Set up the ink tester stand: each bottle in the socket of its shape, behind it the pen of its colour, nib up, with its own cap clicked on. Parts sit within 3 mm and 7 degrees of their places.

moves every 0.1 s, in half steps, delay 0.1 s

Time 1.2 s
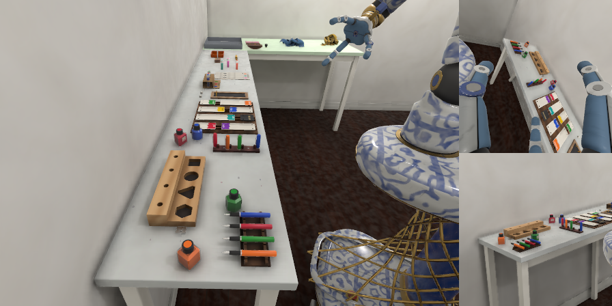C534 R590538457433536435428487568142t500418647i571541647m429541647e649470433

hold
B503502500
B511508500
B522516500
B532523500
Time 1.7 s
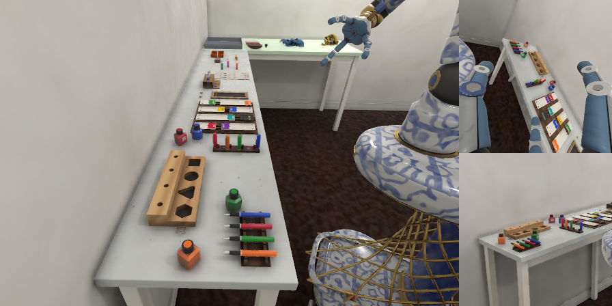C534 R587538457433535435428487568142t500418647i571541647m429541647e647470433

B538527500
B541530499
B541529499
B538527500
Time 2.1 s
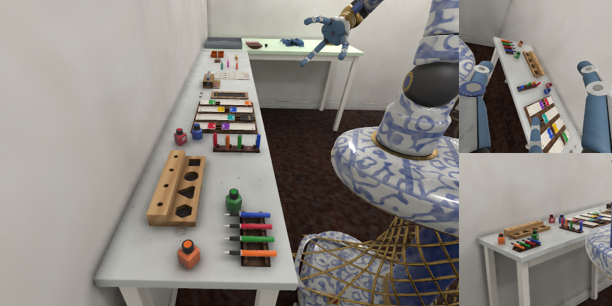C534 R568538453433536435428487568142t500418647i571541647m429541647e629470430

B531522500
B522516500
B510507500
hold
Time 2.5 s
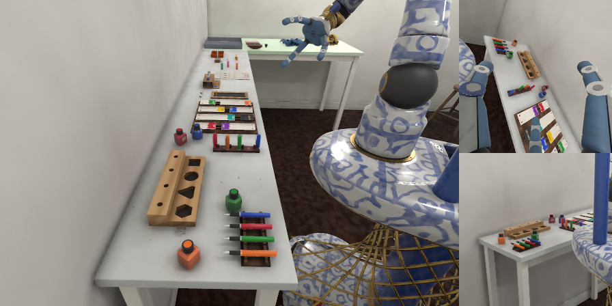C534 R553538450433536435428487568142t500418647i571541647m429541647e613470427

hold
hold
hold
hold
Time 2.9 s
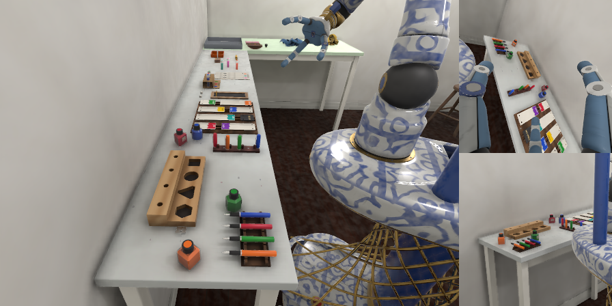C534 R553538451433536435428487568142t500418647i571541647m429541647e612470427

R500494500t500502500i499499500m501499500
R500490500t500507500i494497500m506497500
Rt500512500i490494500m510494500
Rt500511500i490495500m510495500
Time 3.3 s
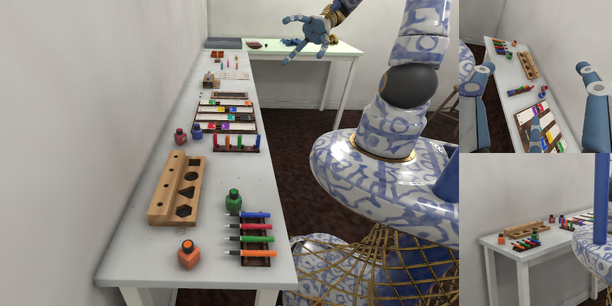C534 R554537451433536435428487568139t500423647i567539647m433539647e612470426

Rt500509500i491495500m509495500
Rt500506500i491495500m509495500
Rt500505500i491494500m509494500
R498502501499500498500t500505500i491495500m509495500
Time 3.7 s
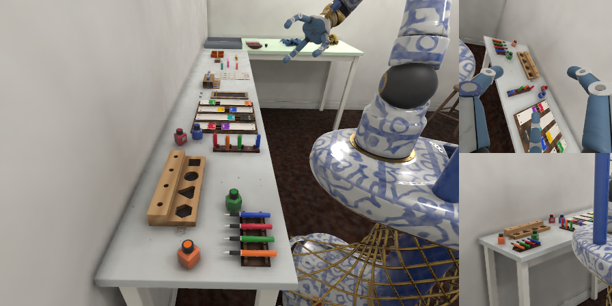C534 R554537451433536435428487568113t500435647i555532647m445532647e612469426

R496506499498502494500t500506500i491495500m509495500
R489516497495502485500t500507500i491495500m509495500
R479530494493504473500t500508500i491494500m509494500
R470544493490508461500t500508500i490494500m510494500
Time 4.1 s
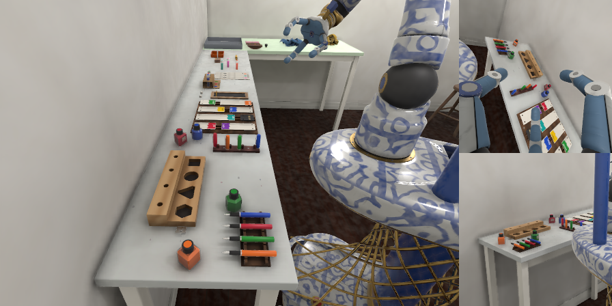C534 R552539450435539435428494569092t500442647i545526647m455526647e611470426

R468554491491512452500t500508500i490494500m510494500
R463560491491518446500t500508500i489494500m511494500e465498494
R459568490493522439500t500509500i489494500m511494500e458496492
R455572491499528435500t500512499i495497499m505497499e455496491
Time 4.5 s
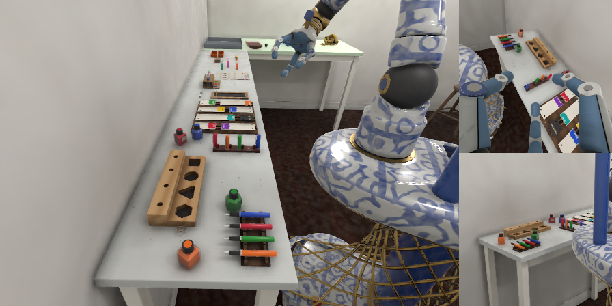C534 R545552449446556438438523575067t500452647i533519647m467519647e606470427

R454574494504534434500t500512499i495497499m505497499e456496487
R452572494509540436500t500512500e454498481
R447566498515546443500t500503499i493496498m507496498e453498477
R441558500520552450500t500511496i482490493m518490493e454496473
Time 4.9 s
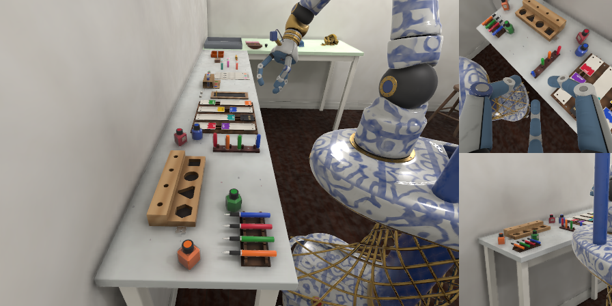C534 R537566448461577449468541585050t500464646i528516646m472516646e597470425

R435550500525556459500t500503500i501500500m499500500e454496468
R428540498529556472500t500508499i495497499m505497499e458496465
R422528493529556485500t500498503i510505504m490506504e463496461
R417516489528554495500t500498501i506504502m494504502e466498460
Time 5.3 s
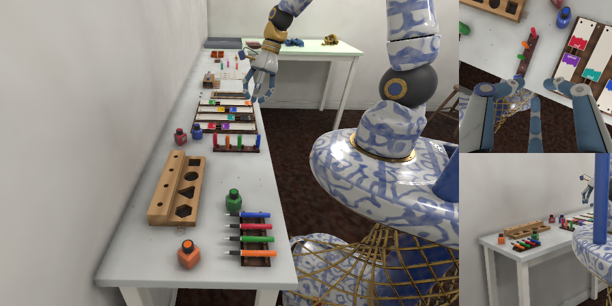C534 R522578448473594479519527594033t500473645i520511644m480511644e587469420

R415504483525550505500e470498459
R412494475519546515500
R414488468514542523500
R421484462510536526500
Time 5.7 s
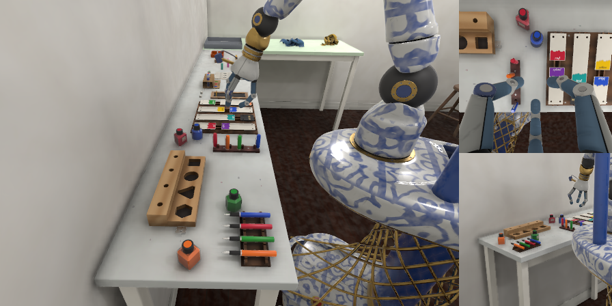C534 R504579445466594504550515585045t500470646i526515646m474515646e580469412

R429480460506530525500
R439478459501522525500
R451480463498516521500
R463484470497512518500
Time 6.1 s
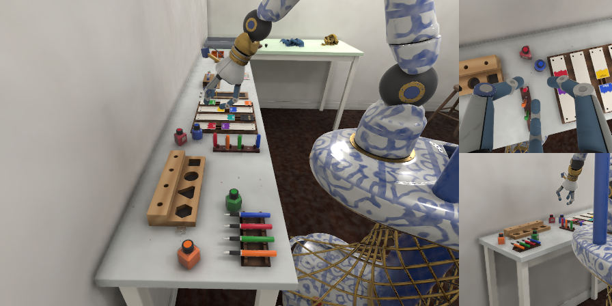C534 R489575437452586515563522574045t500470646i526516646m474515646e577469405

R477490480498508513500
R488494489
hold
hold
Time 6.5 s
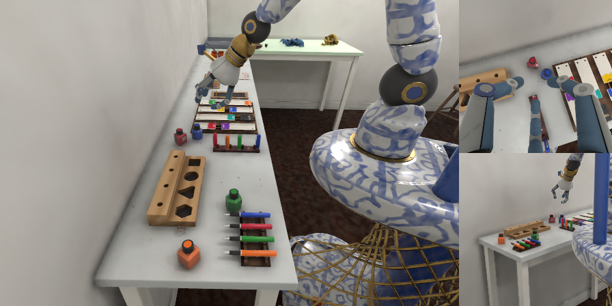C534 R485573434446583516565528571045t500469646i526516646m474515646e576469402

hold
hold
R486508502
R470516505
R448528508e451526518
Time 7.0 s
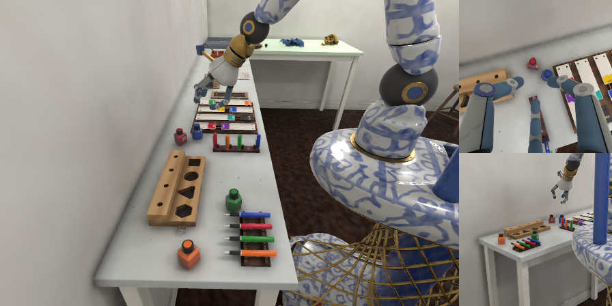C534 R483574434446583516565528571045t500470646i526516646m474515646e575469403

R432536509e435536520
R422550512
R424558511
R444564509
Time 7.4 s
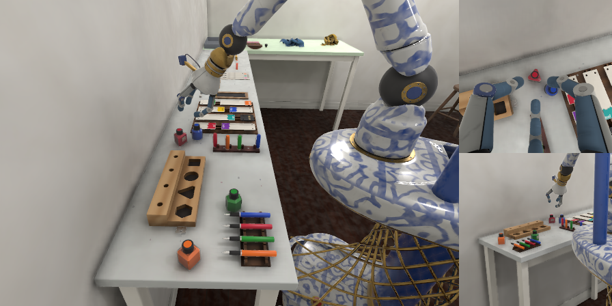C534 R469583436447583516565527571045t500470646i526516646m474515646e562476406

R466560504501502502500
R484548503
R496534499
hold
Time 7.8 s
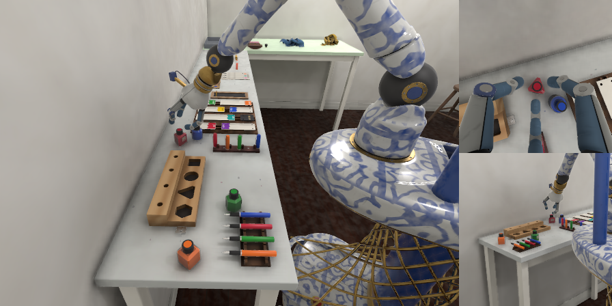C534 R462594437447583517565527571045t500469646i526516646m474515646e551485408

R502504499
hold
hold
R503516503
R504532505
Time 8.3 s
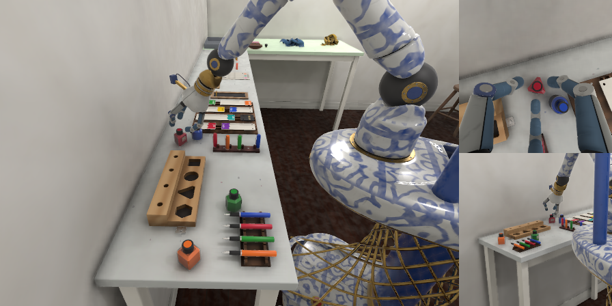C534 R462595437447583517565528571045t500469646i526516646m474515646e550486409

R503540503499498498500
R503540501
R503532501
R503522501
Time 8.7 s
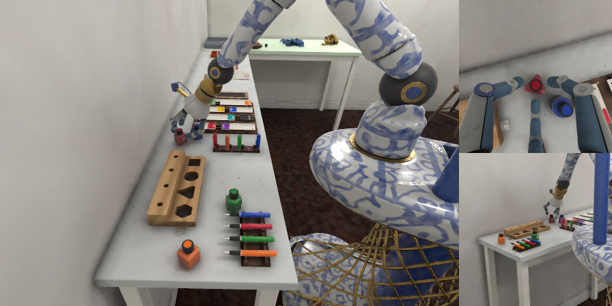C534 R463603438447583516565527571045t500469646i526516646m474515646e547490412

R502510499
hold
hold
Rt500513500i492495501
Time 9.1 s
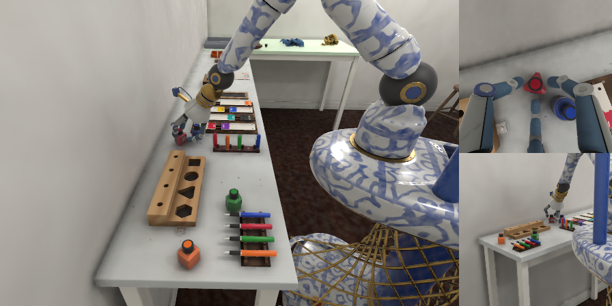C534 R463606438447583516565527571045t500469646i526516646m474515646e546491412

hold
Rt500511500i491495500
Rt500505500i493496499
Rt500505500i493496499
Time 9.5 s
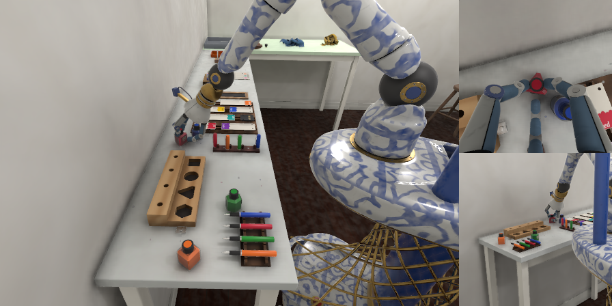C534 R463606438447583516565527571032t500481647i519512647m474515646e546491412

Rt500506500i490493498
Rt500507499i489492497
Rt500507497i488490495
Rt500508495i486488492
Rt500508493
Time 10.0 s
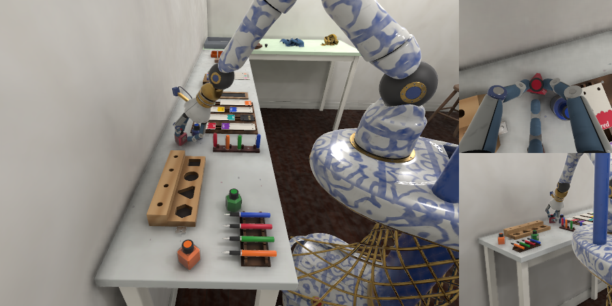C534 R463605438447583516565527571030t500482648i517511649m474515646e546491412

hold
hold
R500484500
R501466496
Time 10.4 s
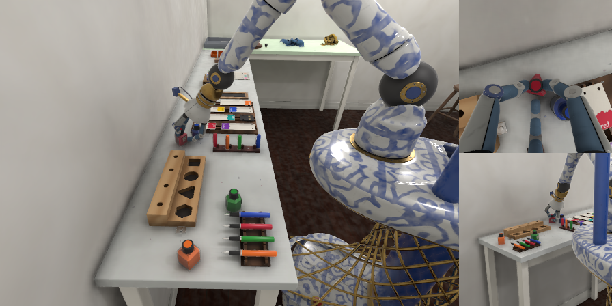C534 R463605438447583516565527571030t500481646i516510648m474516646e546491412

R504448478498494501500
R509438455500488500500
R516448430500484500500
R522468409500482500500
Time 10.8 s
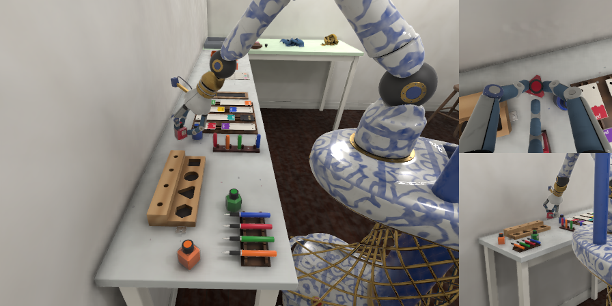C534 R465595431446583513561527575029t500481645i513512647m474516646e551485410

R524484398500480500500
R524492398500480500500
R524494396499480498500
R523494399499480498500
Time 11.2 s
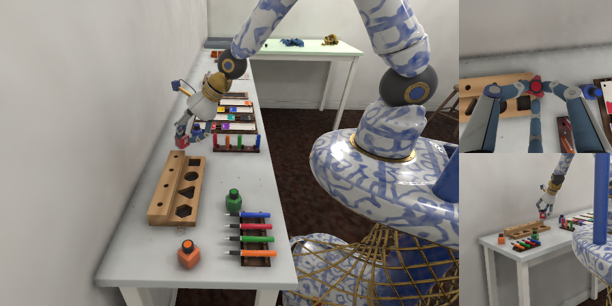C534 R470592410445583506550527582029t500481645i513512647m474516646e557479402

R524494396500478500500
R524496398500478500500
R524498396500478500500
R521504401500480500500
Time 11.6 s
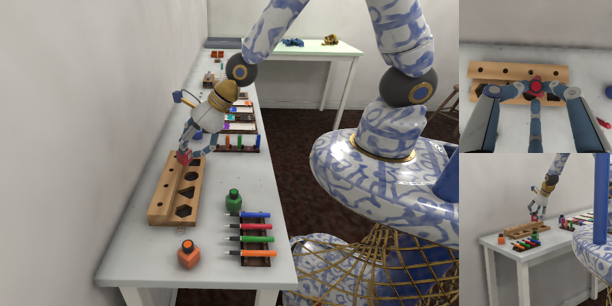C534 R475591389445583498537527589029t500481645i513512647m474516646e560476394

R520518416500484500500
R514530439497488499500
R508532466497492499500
R503528491
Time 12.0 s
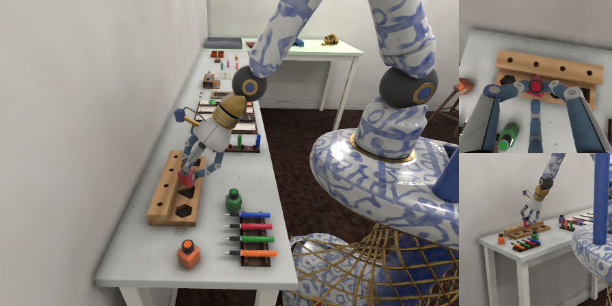C534 R478595373446583491527527592029t500481646i513512647m474516646e560477387

R502516499
hold
hold
hold
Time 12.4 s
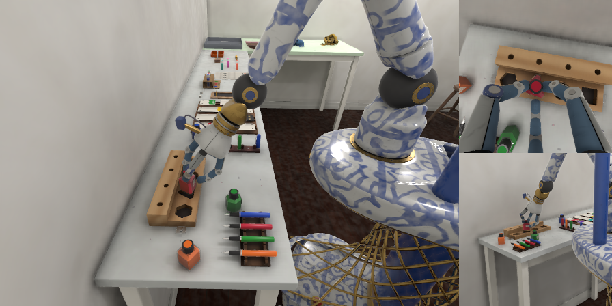C534 R479598372446583491526527592029t500481646i513512647m474516646e557479388

hold
R500500500508490504500
R497500499515482508500e502500480
R497500499518478511500
R497498499516480512500
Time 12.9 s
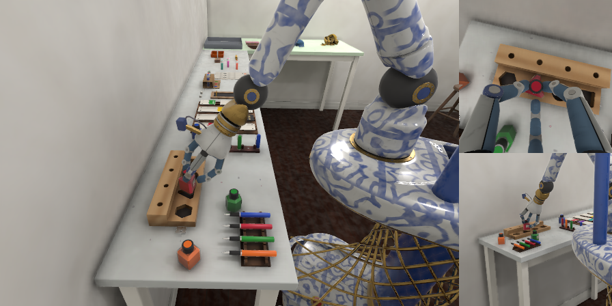C534 R478599372444583492520523595029t500481646i513512647m474516646e557479386

R500498500511488507500
hold
hold
hold
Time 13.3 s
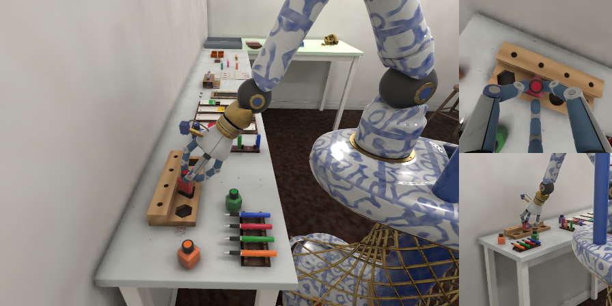C534 R478598372441580492509516598029t500481646i513512647m474516646e557479384

R499506503
R499514503498500501500
R501516502
R501514502
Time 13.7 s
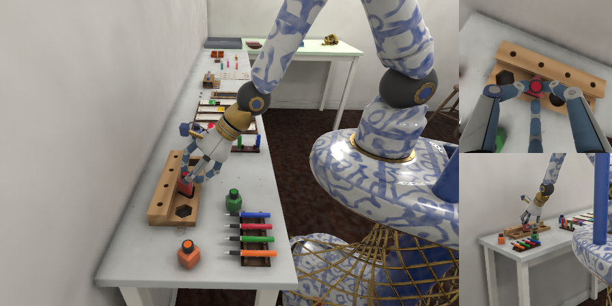C534 R478600373440580492510517598029t500481646i513512647m474516646e556480384

R500512500
R500512500
R500514500
R502514499
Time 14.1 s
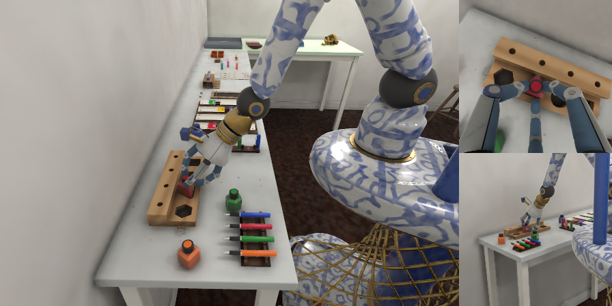C534 R478603372440580492509517598029t500481646i513512647m474516646e554482385

hold
hold
Rt500503502i504495499
R500502500t500504503i506492498
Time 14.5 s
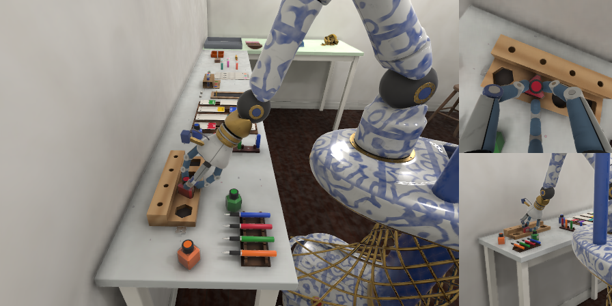C534 R478604372440580492510517598029t500481645i513512647m474516646e552483385

Rt500505502i502497499
Rt500502499i499498500
R499502503t500499497i496501500
R499486503t500497497i498500500m499501500
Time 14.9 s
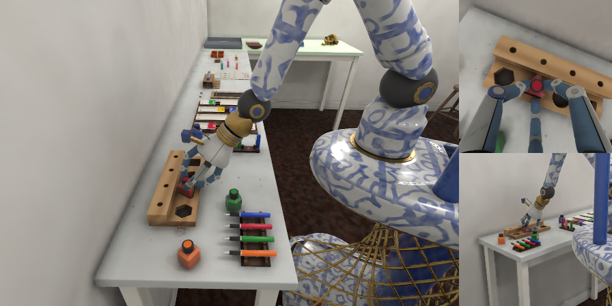C534 R478604372440580491509518598031t500482648i516513647m474516646e553483385

R498466507500502500500t500497498m498501500
R499448532500510500500t500497499i501500499m497502500
R501444563497518499500t500493500i506502499m494503500
R499458589496522499500t500492501i511504500
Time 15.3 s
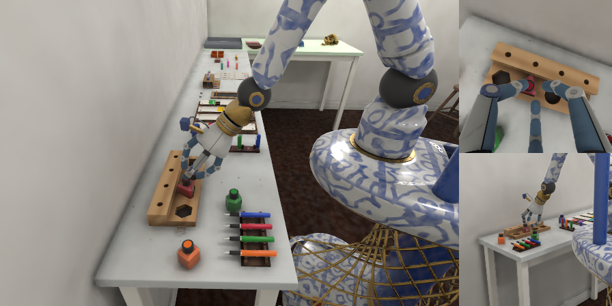C534 R478597377440580494514518597034t500478645i515513647m471517646e557479386

R498476608495526497500m498501500
R498490614495526497500t500496501i507502500m501499500
R500496613495526497500m503498500
R499496616496528499500i502499499m504498500
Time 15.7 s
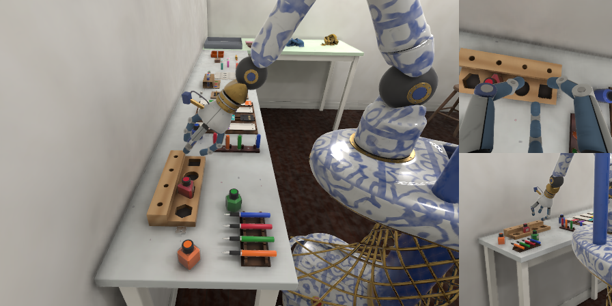C534 R477592399441581502531521593048t500470647i525516647m469518646e562476396

R498496614495528497500i501499500m504498500
R500498613495528497500m503498500
R499498618494528500500
R499498616496526499500
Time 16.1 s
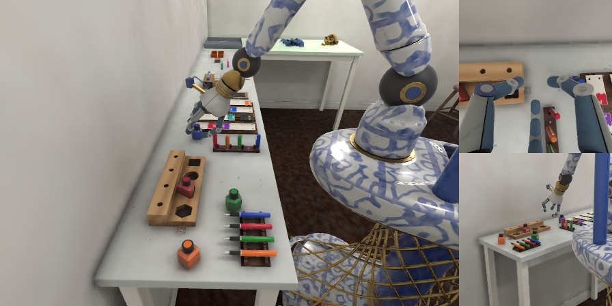C534 R477592423443582510549524584046t500469647i527515647m473516646e562476406

R499504611495526497500
R499518597495524497500
R501532575496520499500
R501536542500512500500
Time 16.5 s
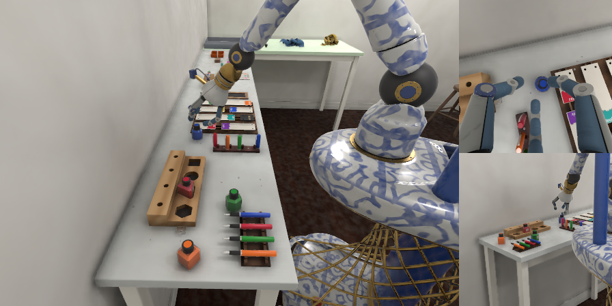C534 R477594444447583516563526573046t500469647i527515647m473515646e561480417

R500532515
R500520500
R502508499500500500500
hold
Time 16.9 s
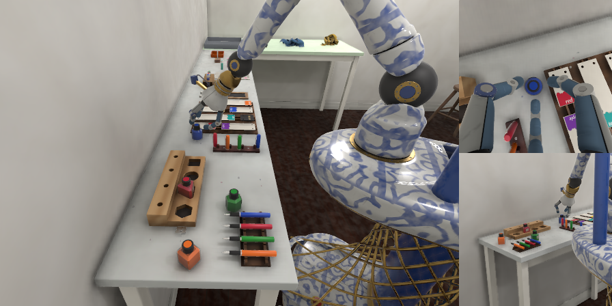C534 R477599448447583518566526570046t500469647i527515647m473515646e557484420

hold
R499514496498500501500
R500530494498498501500
R500532494498498501500
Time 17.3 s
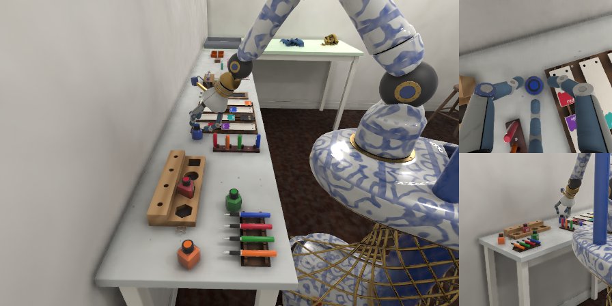C534 R477601447447583518566527570046t500469647i527515647m473515646e557484421

R501524497
R500512500
hold
hold
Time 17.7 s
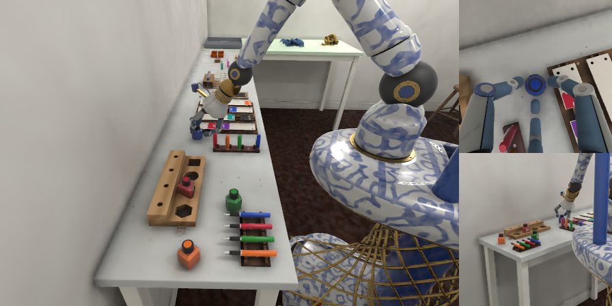C534 R477606447447583517565527571046t500469647i527515647m473515646e555487423

hold
Rt500513500i491495501
hold
Ri491495500
Rt500505500i493496499
